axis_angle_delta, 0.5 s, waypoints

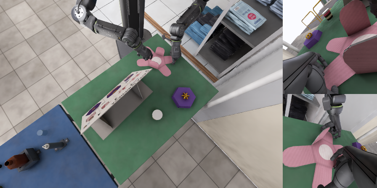R 533 -70 846, -3 -4 -100, 50 87 -5, 44, tips 13 0 101, 13 78 102, 5 36 62, -8 34 55, -18 33 50. L 572 115 799, -1 0 -100, -99 14 1, 33, tips 12 -8 92, 12 -72 91, 5 -37 55, -8 -35 50, -18 -34 45. Base. Camera 1005 -240 1652, -27 10 -96, 26 96 2

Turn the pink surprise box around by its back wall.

right position: 0.0 0.2 -1.9; rotation: 0.03 -0.95 -0.30 0.2; gripper: 4.4; thumb: 0.0 -0.1 0.0; index: 0.1 0.0 0.0; middle: 0.0 0.1 0.0; ring: 0.0 0.0 0.0; little: 0.0 0.0 0.0
left position: -1.4 -0.2 -0.3; rotation: 0.02 -0.05 1.00 7.7; gripper: 1.8; thumb: 0.2 -0.3 0.1; index: 0.0 0.5 0.0; middle: 0.0 0.0 0.0; ring: 0.0 0.0 0.0; little: 0.0 0.0 0.0
base: 0.0 0.0 0.0
